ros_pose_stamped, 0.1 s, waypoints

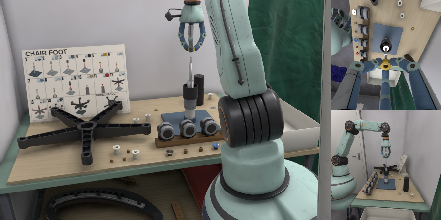R -71 -523 328, 0 0 -100, -37 -93 -1, 20, tips 0 -17 147, 15 9 146, -16 9 146. Base. Camera 294 576 581, -21 -89 -40, -97 24 -2
pose: {position: {x: -0.0708, y: -0.5231, z: 0.3278}, orientation: {x: -0.982, y: 0.188, z: -0.001, w: 0.003}}
gripper: {position: 0.0196}
thumb: {thumb_x: 0.0000, thumb_y: -0.0175, thumb_z: 0.1466}
index: {index_x: 0.0151, index_y: 0.0091, index_z: 0.1465}
middle: {middle_x: -0.0159, middle_y: 0.0089, middle_z: 0.1461}
base: {forward: 0.0000, left: 0.0000, turn_left: 0.000}

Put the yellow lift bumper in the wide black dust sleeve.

pose: {position: {x: -0.0698, y: -0.5233, z: 0.3131}, orientation: {x: -0.984, y: 0.181, z: 0.000, w: 0.000}}
gripper: {position: 0.0046}
thumb: {thumb_x: 0.0000, thumb_y: -0.0087, thumb_z: 0.1430}
index: {index_x: 0.0051, index_y: 0.0011, index_z: 0.1405}
middle: {middle_x: -0.0053, middle_y: 0.0022, middle_z: 0.1407}
base: {forward: 0.0006, left: 0.0004, turn_left: 0.000}
